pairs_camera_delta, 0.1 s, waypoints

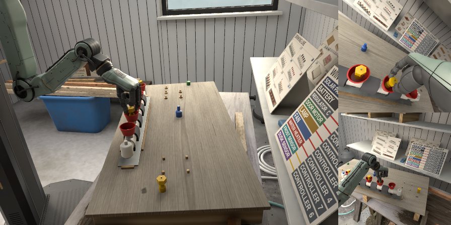R -146 -18 995, 7 90 44, 96 5 -26, 0, tips 5 42 149, 34 68 150, 8 54 84, -14 50 74. Base. Camera 1264, -7 -90 -44

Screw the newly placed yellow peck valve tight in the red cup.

position x=+0 y=+0 z=+0 rotation rx=-0.1 ry=-0.4 rz=-0.2 grip=-1 thumb thumb_x=+14 thumb_y=+4 thumb_z=-2 index index_x=-9 index_y=-3 index_z=-3 middle middle_x=+0 middle_y=+0 middle_z=+0 ring ring_x=+0 ring_y=+1 ring_z=-1 | base forward=+0 left=+0 turn_left=+0.0
